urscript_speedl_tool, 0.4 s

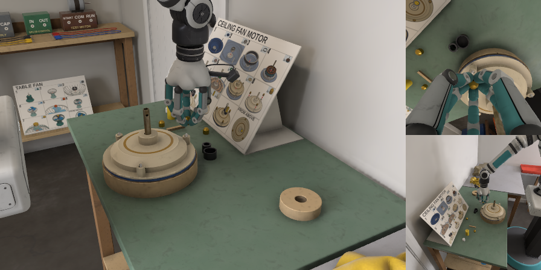R -40 388 840, -6 100 6, -89 -3 -45, 13, tips 0 -14 147, 13 -4 146, 9 12 147, -9 12 147, -13 -4 147. Base. Camera 511, -1 46 89, 100 1 0

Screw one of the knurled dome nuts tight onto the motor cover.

speedl(in_tool([-0.010, 0.000, 0.056, 0.01, -0.02, 0.12]), a=5)
rq_move(255)
set_thumb([0.000, 0.000, 0.000])
set_index([0.000, 0.000, 0.000])
set_middle([0.000, 0.000, 0.000])
set_ring([0.000, 0.000, 0.000])
set_little([0.000, 0.000, 0.000])
set_base([0.000, 0.000, 0.000])
